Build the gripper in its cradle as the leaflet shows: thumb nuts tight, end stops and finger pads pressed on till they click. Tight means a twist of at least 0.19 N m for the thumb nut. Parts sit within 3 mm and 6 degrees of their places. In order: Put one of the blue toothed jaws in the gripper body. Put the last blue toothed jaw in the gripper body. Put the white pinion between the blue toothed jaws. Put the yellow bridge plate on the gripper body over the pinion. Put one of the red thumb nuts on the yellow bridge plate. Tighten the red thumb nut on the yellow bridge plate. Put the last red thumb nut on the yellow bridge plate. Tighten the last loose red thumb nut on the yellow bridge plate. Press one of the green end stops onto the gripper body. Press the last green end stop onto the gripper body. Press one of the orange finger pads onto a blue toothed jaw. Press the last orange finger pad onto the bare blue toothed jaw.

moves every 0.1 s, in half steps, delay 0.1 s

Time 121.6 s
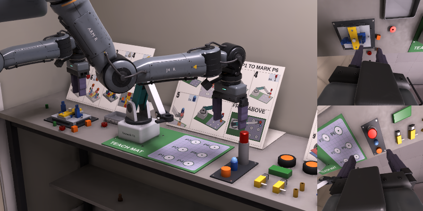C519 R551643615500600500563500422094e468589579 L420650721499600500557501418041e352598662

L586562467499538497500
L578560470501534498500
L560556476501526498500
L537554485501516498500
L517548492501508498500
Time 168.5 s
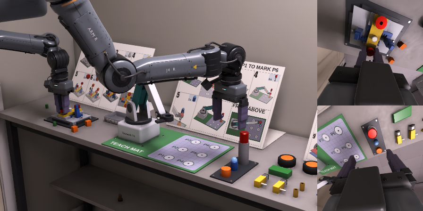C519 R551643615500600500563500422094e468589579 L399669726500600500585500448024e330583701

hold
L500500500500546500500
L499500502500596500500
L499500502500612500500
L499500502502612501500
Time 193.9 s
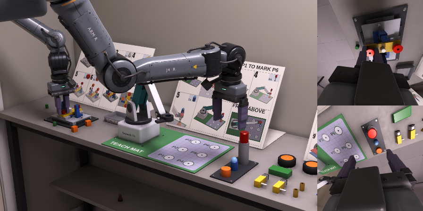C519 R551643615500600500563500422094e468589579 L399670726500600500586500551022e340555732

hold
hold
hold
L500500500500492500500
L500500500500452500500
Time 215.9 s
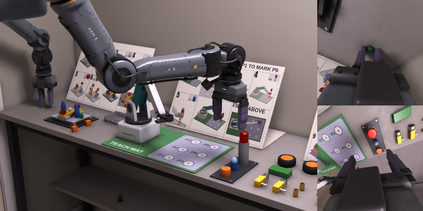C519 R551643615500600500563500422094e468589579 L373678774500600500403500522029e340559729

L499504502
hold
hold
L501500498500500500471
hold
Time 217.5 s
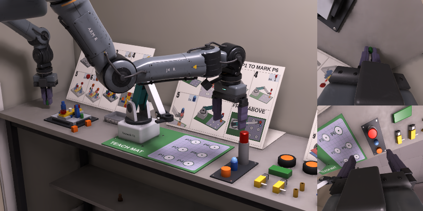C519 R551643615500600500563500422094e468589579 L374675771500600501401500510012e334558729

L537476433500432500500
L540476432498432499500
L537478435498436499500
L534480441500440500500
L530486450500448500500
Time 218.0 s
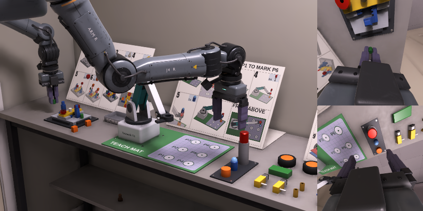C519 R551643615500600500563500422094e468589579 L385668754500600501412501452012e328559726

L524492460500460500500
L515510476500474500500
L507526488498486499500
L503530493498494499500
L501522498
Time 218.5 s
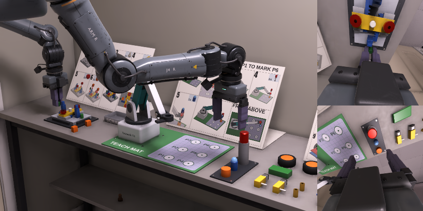C519 R551643615500600500563500422094e468589579 L391667743500600501436501423012e328563723

L500512500
hold
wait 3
L499502502
L501504503
L501508503
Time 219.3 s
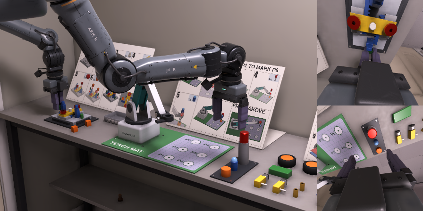C519 R551643615500600500563500422094e468589579 L391671743500600501437501422012e329564722

L502510501
L500510500
L500510500
L498512499501500503500
L500512500
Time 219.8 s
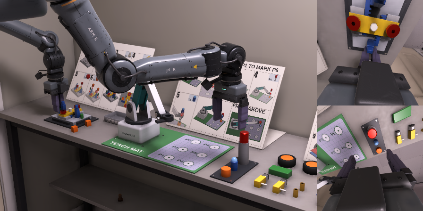C519 R551643615500600500563500422094e468589579 L391674743500600500437501422012e331566722

L500510500
hold
hold
L501500498500500500500
hold
hold
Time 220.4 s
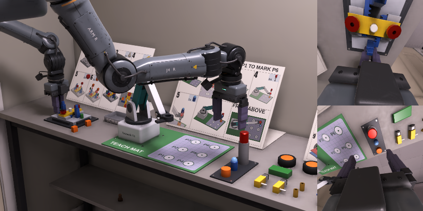C519 R551643615500600500563500422094e468589579 L391675743500600501437500422012e331566721

hold
L500500500500500500524
hold
hold
hold
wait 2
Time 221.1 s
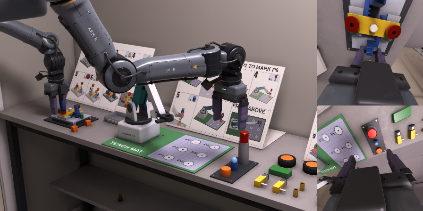C519 R551643615500600500563500422094e468589579 L391675743500600501437500422036e331566721

hold
L500490500
L499476502500498500500
L497452501
L498430499
L504412491500502500500
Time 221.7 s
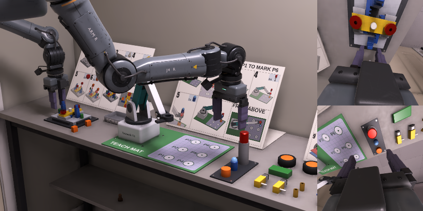C519 R551643615500600500563500422094e468589579 L391667743500600501438500422036e329564723

L511402479
L520422459500504500500
L532452440499504502500e514490513
L544494417497506501500e536502513
L551528407497508501500e546528498
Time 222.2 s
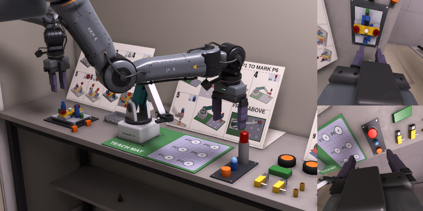C519 R551643615500600500563500422094e468589579 L397648732500600501435501424036e326556727

L552548400498508499500e550554480
L552556400500508500500e550562469
L545556410500506500500
L541552424500506500500
L527550448
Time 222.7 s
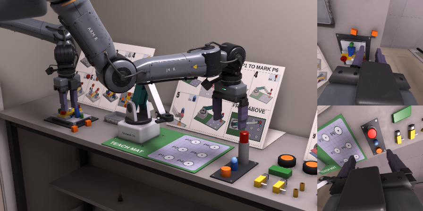C519 R551642615500600500563500422094e468589579 L410661707500600500430500428036e340569722

L514550473500502500500
L504540491
L501528498
L502514501
hold
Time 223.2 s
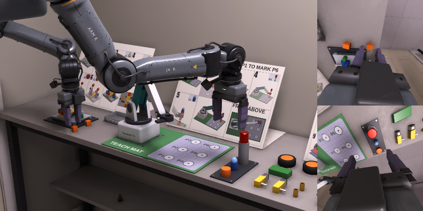C519 R551643615500600500563500422094e468589579 L413672701499600501429500429036e345575716

hold
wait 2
L501516498498502499500
L503532499
L501534498
L500526500
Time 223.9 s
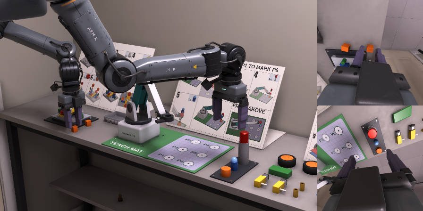C519 R551643615500600500563500422094e468589579 L414676701500600500429500430036e345576716

L500514500
hold
L500500500
hold
L500500500500500500464
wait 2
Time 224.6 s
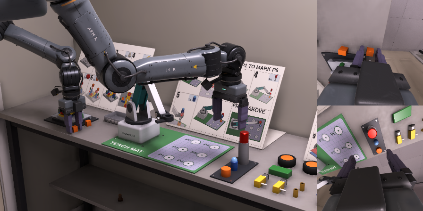C519 R551643615500600500563500422094e468589579 L414679701500600500429500430036e346577715

hold
hold
hold
L500498500
L500484504
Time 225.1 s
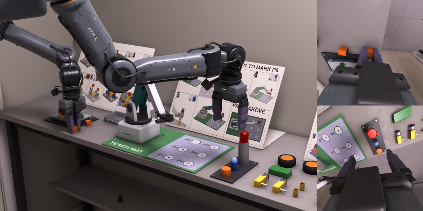C519 R551643615500600500563500422094e468589579 L414679701500600500429500430020e346577715

L499466513500498500500
L499446539500494500500
L498432565500490500500
L499424582500490500500
L499428582500490500500
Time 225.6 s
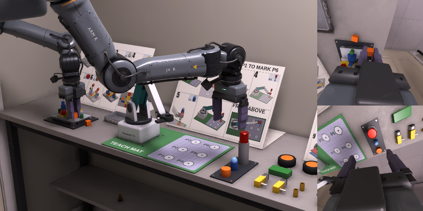C519 R551643615500600500563500422094e468589579 L413666711501600500432500426020e344572719

L499442569500490500500
L499458552499492502500e503468528
L500486535499494502500e509474524
L501512522e507488509
L501524509
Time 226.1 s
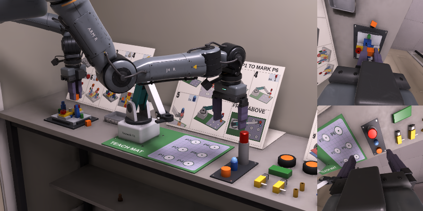C519 R551643615500600500563500422094e468589579 L413655727500600500438500422020e343563727

L499522502
L500514500
hold
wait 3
L498502499
L497504501
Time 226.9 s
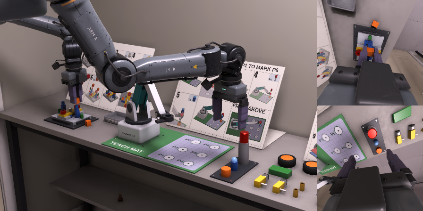C519 R551643615500600500563500422094e468589579 L413659727500600500438500422020e344564726

L497508501
L500510500
L503512499
L500512500
L500512500
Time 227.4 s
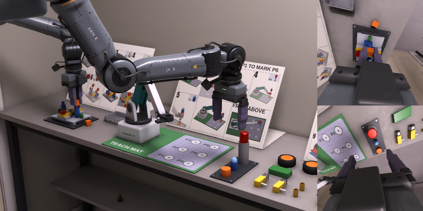C519 R551643615500600500563500422094e468589579 L413661727500600500438500422020e344565726

L502510501501498498500
L502510501
L500512500
L500510500
hold
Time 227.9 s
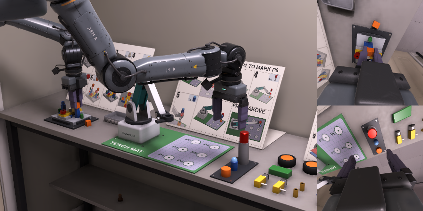C519 R551643615500600500563500422094e468589579 L413664727501600500438500421020e345566725

hold
L500500500
hold
hold
hold
L500500500500500500517
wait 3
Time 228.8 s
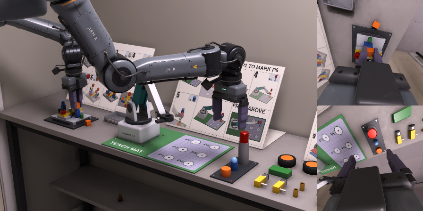C519 R551643615500600500563500422094e468589579 L413664727501600500438500421020e344566725

hold
hold
L500496500
L500484500
L503468499
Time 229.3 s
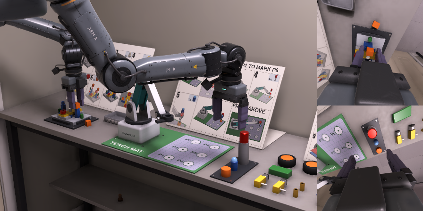C519 R551643615500600500563500422094e468589579 L413664727501600500438500421037e344566725

L507452494500504500500
L513454486499510502500
L525482476499516502500
L537518464500524500500
L544546458500528500500
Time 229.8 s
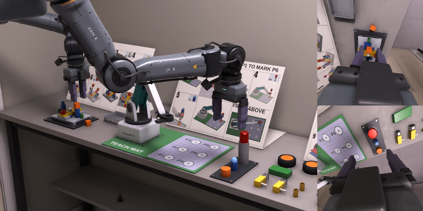C519 R551643615500600500563500422094e468589579 L416655724500600500433500426037e346564727

L538558462500524500500
L525558476500516500500
L511552489502508501500
L503536497
L501522498
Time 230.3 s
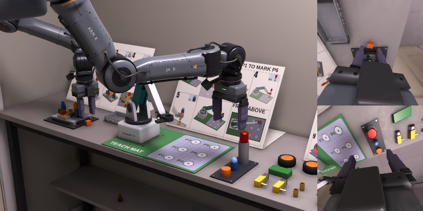C519 R551643615500600500563500422094e468589579 L425670716499600500421500439037e356571721

hold
L500502500
hold
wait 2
L501514498
L503526499498498499500
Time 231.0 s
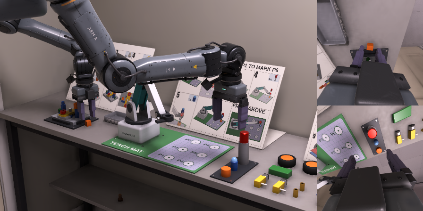C519 R551643615500600500563500422094e468589579 L425672716500600500421500439037e357572720

L503528499
L500522500501498498500
L500514500
hold
hold
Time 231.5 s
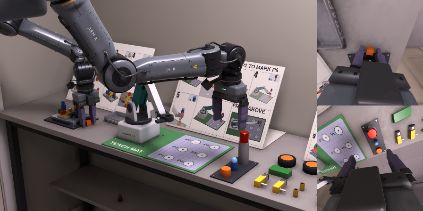C519 R551643615500600500563500422094e468589579 L425678716500600500422500438037e358574719

hold
L500500500500500500463
hold
hold
hold
hold
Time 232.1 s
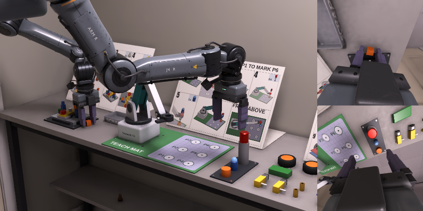C519 R551643615500600500563500422094e468589579 L425678716501600500422501438033e358574719

hold
hold
hold
L500496500
L500482500
L500462500
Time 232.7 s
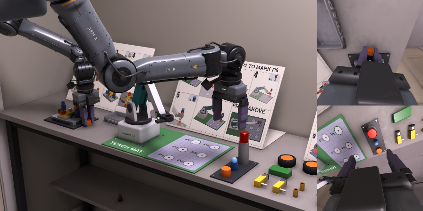C519 R551643615500600500563500422094e468589579 L425678716501600500422501438020e358574719

L497432503
L490408509499498502500
L472404525499492502500
L451416544499488502500e452440545
L423446563499482502500e434434541
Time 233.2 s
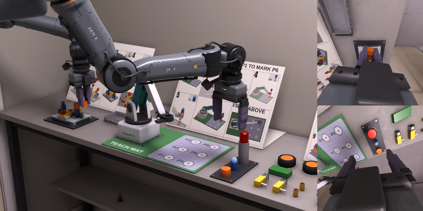C519 R551642615500600500563500422094e468589579 L421656719501600500424501435020e352568724

L409474576499478502500e421442527
L413494571498480499500
L428502561498482499500
L451516544500488500500
L471530527500494500500
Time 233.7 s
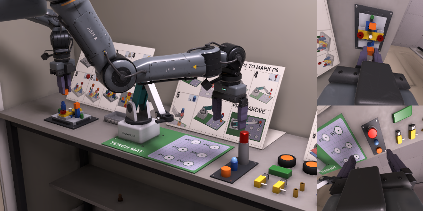C519 R551643615500600500563500422094e468589579 L400652737500600500436500423020e333553731

L487534510500496500500
L497526503
L500514500
hold
hold
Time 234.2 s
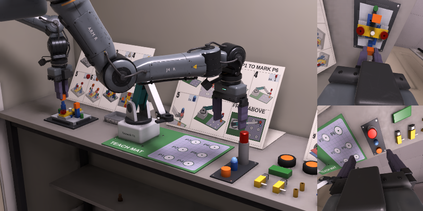C519 R551643615500600500563500422094e468588579 L397658740500600500438500421020e332554730

L500500500
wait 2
L500502500
L497504501
L497508501
L497510501
L500512500
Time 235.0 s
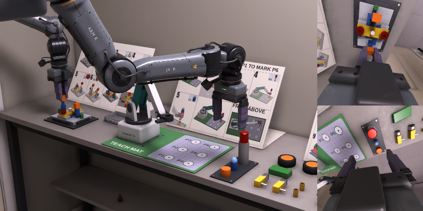C519 R551643615500600500563500422094e468588579 L397659740500600500438500421020e332555730

L502512501
L501512498
L501510498
L500512500
L500512500
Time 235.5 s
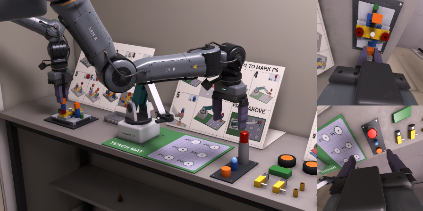C519 R551643615500600500563500422094e468588579 L397662740500600500438500421020e333556729

L500508500
hold
hold
L501500498
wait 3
L500500500500500500530
hold
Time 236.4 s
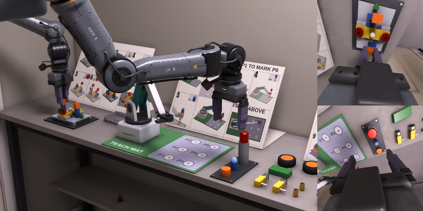C519 R551643615500600500563500422094e468589579 L397663740500600500438500421020e333557729

hold
hold
hold
hold
hold
L500492500
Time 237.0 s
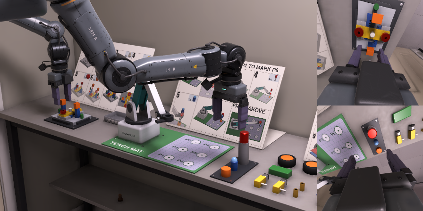C519 R551643615500600500563500422094e468588579 L397663740500600500438500421050e333557729

L500480500
L502454501
L503428497
L513414490
L527412479
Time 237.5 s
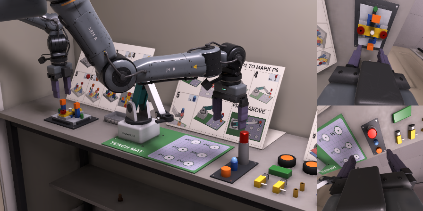C519 R551643615500600500563500422094e468588579 L397656740501600500438500421050e331552731

L531422474e519470521
L529438478e525466524
L520458485e521472518
L512476488499500502500e517482512
L507488494
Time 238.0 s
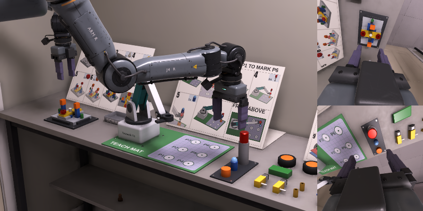C519 R551643615500600500563500422094e468588579 L404634734501600500438500421050e334544736

hold
hold
hold
hold
hold
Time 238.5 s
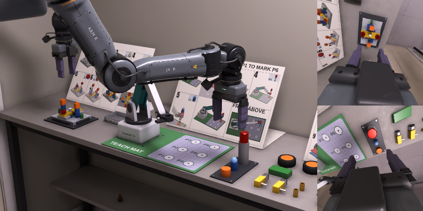C519 R551643615500600500563500422094e468589579 L405633733500600500438500421050e336543736

hold
hold
hold
hold
